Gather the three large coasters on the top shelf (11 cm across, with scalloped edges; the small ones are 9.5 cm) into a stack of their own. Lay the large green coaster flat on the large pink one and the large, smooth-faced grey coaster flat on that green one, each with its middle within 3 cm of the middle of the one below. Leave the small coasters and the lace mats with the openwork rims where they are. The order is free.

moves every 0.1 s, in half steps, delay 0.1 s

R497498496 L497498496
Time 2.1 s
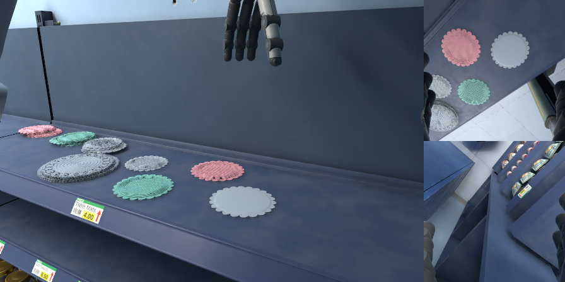C517 R538507274500600500475500597126t500425645i523574647m500574647r477574647e505444203 L519505389500600499524499403126t500576645i523426647m500426647r477426647e474445325

Li500498499r500498499
Li500490495r500490495
Li500486493r500486493
Li500480489r500480489
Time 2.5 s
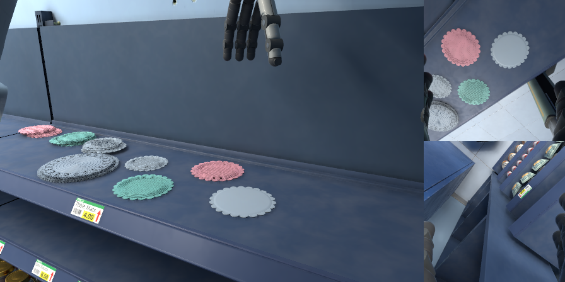C517 R538507274500600499475501597126t500425645i523574647m500574647r477574647e504444204 L519505389500600499524499403126t500576645i523421644m500426647r477421644e474445325

Li500485491r500485491
Li500487491r500487491
Li500490492r500490492
hold
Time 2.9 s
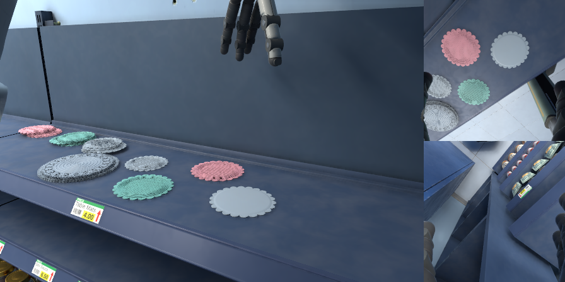C517 R538507274500600499475501597126t500425645i523574647m500574647r477574647e504444204 L519505389500600499524499403126t500576645i523403634m500426647r477403634e473445325

hold
Li500499499r500499499e496498499
Le487494494
Le482492489
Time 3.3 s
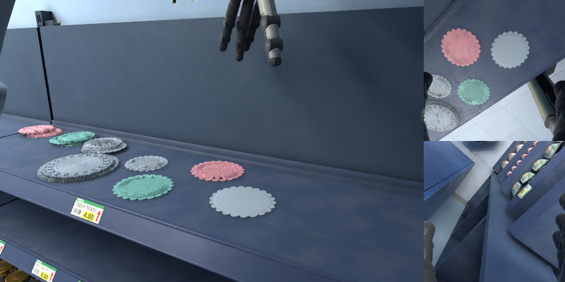C517 R538507274500600499475501597126t500425645i523574647m500574647r477574647e504444204 L519505389500600499525499403126t500576645i523398629m500426647r477398629e473444325

Le482490489
Le484492489
R499500496 Le484492491
L499498496e484494491
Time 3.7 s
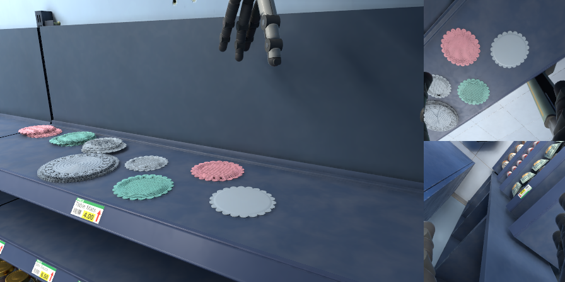C517 R538507274500600499475501597126t500425645i523574647m500574647r477574647e504444204 L519505389500600499524499403126t500576645i523398629m500426647r477398629e468442322

Le486494492
hold
Le487496496
hold
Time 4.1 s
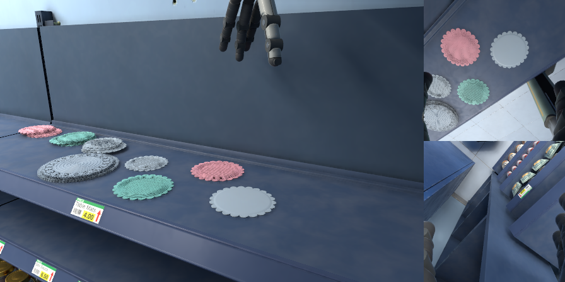C517 R538507274500600499475501597126t500425645i523574647m500574647r477574647e505444204 L519505389500600499524499403126t500576645i523398629m500426647r477398629e465441320

L490500500502496500500t500497500m500503500e489496494
L474508513508486497500t500497501m500506502e497496484
L461516517511474496500t500487504i500504503m500521505r500504503e509496470
L454524515515464495500t500499500i500499500m500501500r500499500e522496453
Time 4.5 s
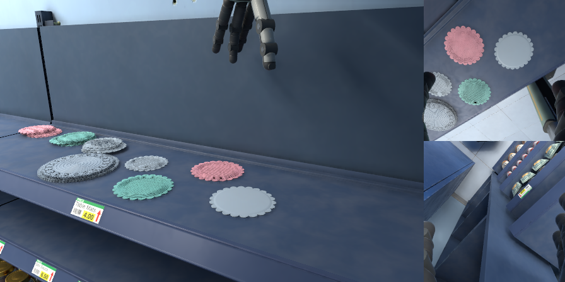C517 R538507274500600499475501597126t500425645i523574647m500574647r477574647e504444204 L517506391501600501529501404126t500573645i523398629m500429647r477398629e462440318

L451530509519456492500t500494502i500501501m500509502r500501501e532498439
L450532505523452492500t500505498i500498498m500491497r500498498e541504434
L452534503523450494500t500499500i500499500m500502500r500499500e549512432
L453534500523450494500t500490502i500505504m500515502r500505504e555518437
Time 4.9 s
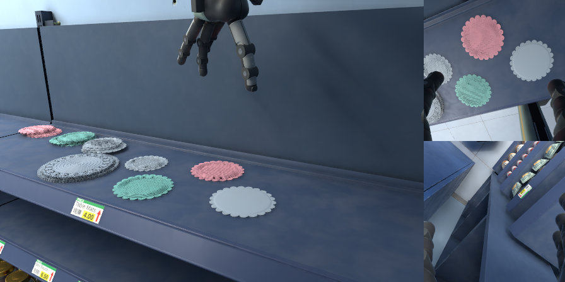C517 R538507274500600499475501597126t500425645i523574647m500574647r477574647e505444204 L506514394504598518561512422117t500570647i523399630m500435649r477399630e468439305

L453534500523450492500t500501498i500499499m500495498r500499499e555522443
L453534500521450492500e540520450
L453536498521448492500e515510459
L458532495519454492500m500494498e494502469
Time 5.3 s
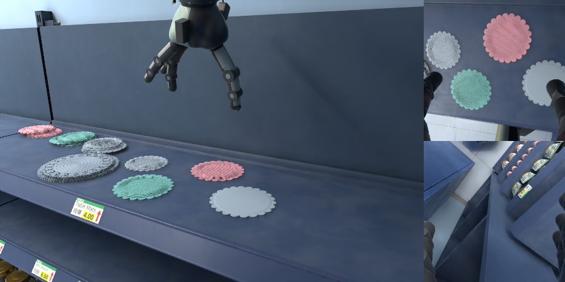C517 R538507274500600499475501597126t500425645i523574647m500574647r477574647e504444204 L496522395499594534587517453118t500569646i523398630m500433648r477398630e478443293

L473518495513472495500e495500483
Lt500501500e501502494
hold
L502500498
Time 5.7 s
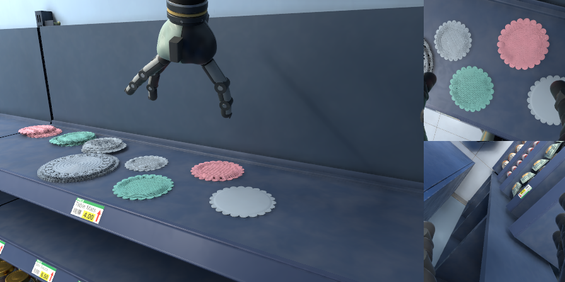C517 R538507274500600499475501597126t500425645i523574647m500574647r477574647e504444204 L491526395496591540594518470123t500571645i523398629m500430647r477398629e476443288

hold
L494500503502498500500
L490504514504492499500
L485510519506484499500
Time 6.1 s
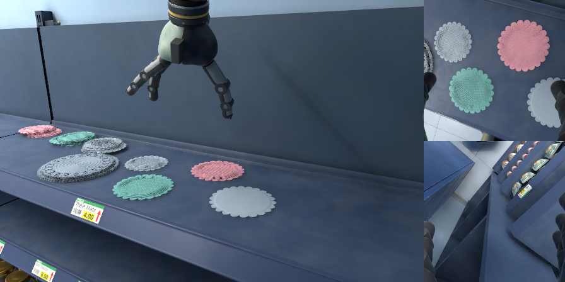C517 R538507274500600499475501597126t500425645i523574647m500574647r477574647e504444204 L491526396495591541594518471124t500572645i523398629m500430647r477398629e477444289

L481516516509476496500
L476520504513470495500e516506497
L471522497515468495500e505502493
L468522492515466495500e497500494
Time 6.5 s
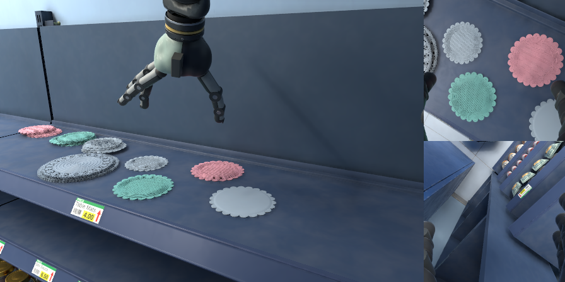C517 R538507275500600499475501597126t500425645i523574647m500574647r477574647e505444204 L487530400489588546598517491124t500572645i523398629m500430647r477398629e480445290

L467524488515466495500e497500494
L467524486515466495500e499500496
L469526485515466495500e504502497
L468526483515466495500e506502499
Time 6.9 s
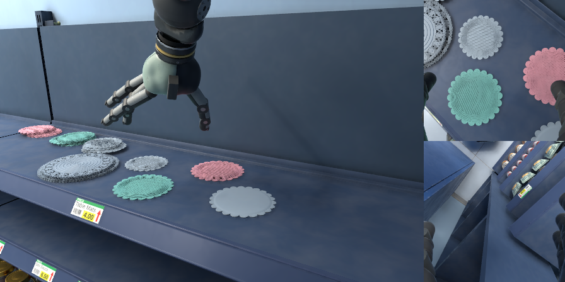C517 R538507274500600499475501597126t500425645i523574647m500574647r477574647e504444204 L480536398480583552598512518124t500572645i523398629m500430647r477398629e479444289

L468526479515464495500e505502503
L469526477515466495500e511504502
L469526475513468495500e514506501
L473524474511472496500e513506502
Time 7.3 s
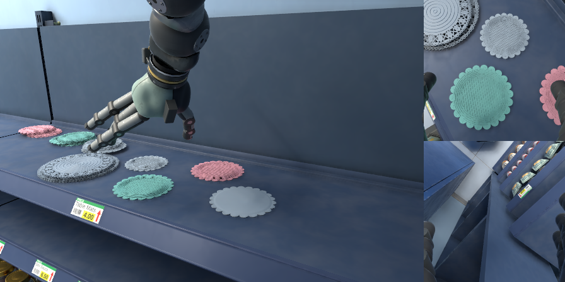C517 R538507274500600499475501597126t500425645i523574647m500574647r477574647e504444204 L473542394469578555590505544124t500572645i523398629m500430647r477398629e480445289

L477524472510478498500e507504503
L483518477506486499500e501500504
L492508487e501498504
Le502500502
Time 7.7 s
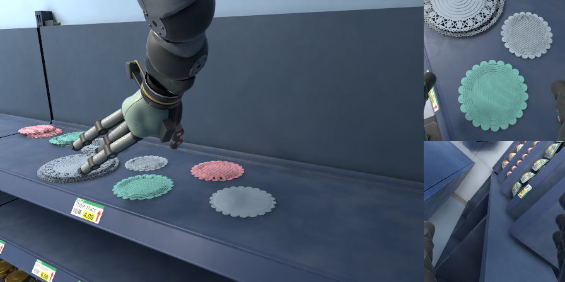C517 R538507274500600499475501597126t500425645i523574647m500574647r477574647e504444204 L469547390463575554583500556124t500572645i523398629m500430647r477398629e481445289

hold
hold
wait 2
L497496494
hold
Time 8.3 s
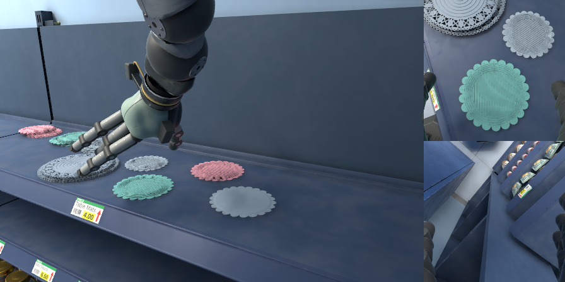C517 R538507274500600499475501597126t500425645i523574647m500574647r477574647e504444204 L469547390463575554583501556124t500572645i523398629m500430647r477398629e481445289

hold
hold
L499516492
L500536488
L500548490e528510529
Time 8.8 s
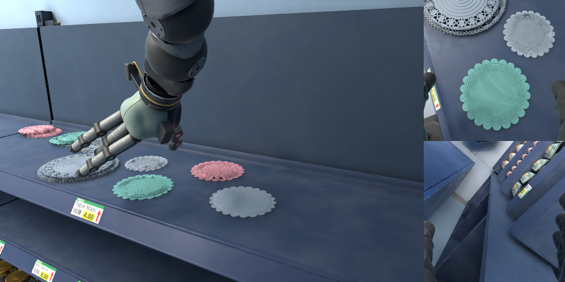C517 R538507274500600499475501597126t500425645i523574647m500574647r477574647e504444204 L469548389463575554583501556124t500572645i523398629m500430647r477398629e481445289

L499550494e529510535
L497542496e528512529
L497530496e522510522
L497522496e517508517
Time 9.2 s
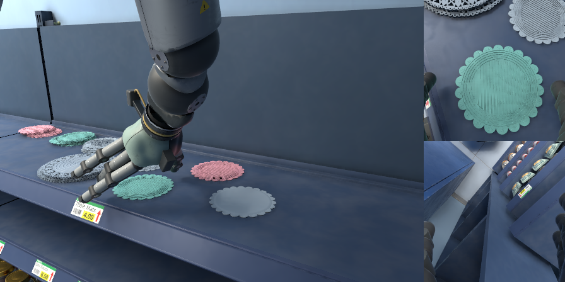C517 R538507274500600499475501597126t500425645i523574647m500574647r477574647e505444204 L469558388463575554583501556124t500572645i523398629m500430647r477398629e487448295

L497518494e515508516
L499510496e508506509
Le505504507
hold
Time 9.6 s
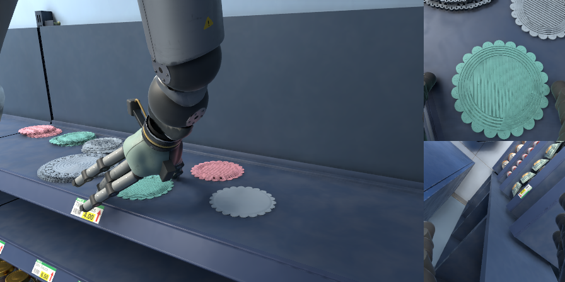C517 R538507274500600500475500597126t500425645i523574647m500574647r477574647e505444204 L469561388463575555583500556125t500572645i523398629m500430646r477398629e490449298

hold
Lt500495500m500504500
Lt500492500m500508500
Lt500488500m500511500
Lt500486501m500515501
